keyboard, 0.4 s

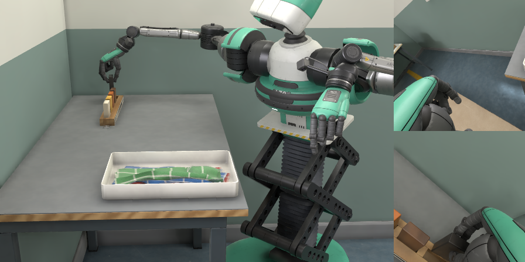R -365 444 1942, 0 100 0, -99 0 -13, 13, tips 15 31 124, 24 58 125, 6 59 125, -10 42 56, -22 42 51. L 292 396 1041, -1 100 0, 52 0 86, 30, tips 15 -16 124, 15 -78 126, 6 -44 74, -10 -40 66, -21 -39 59. Base. Camera 1352, 0 33 94, 100 0 0

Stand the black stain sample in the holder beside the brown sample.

R> d8 f7 w1 q1 x13
